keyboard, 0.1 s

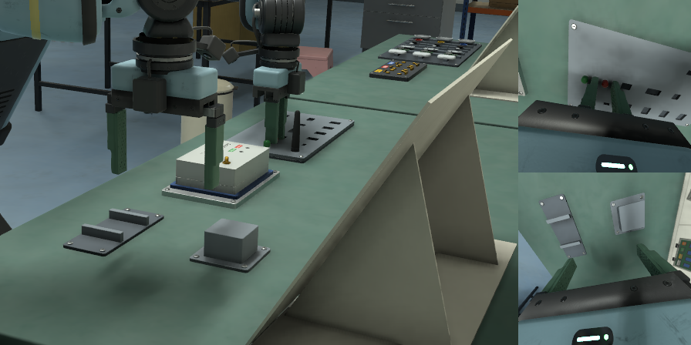R -95 303 953, 1 100 0, 92 -1 -38, 110. L 46 389 1453, 1 100 0, 38 0 93, 24. Base. Camera 412, 1 30 95, 100 -5 0

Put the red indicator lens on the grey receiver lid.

L> r1 x24
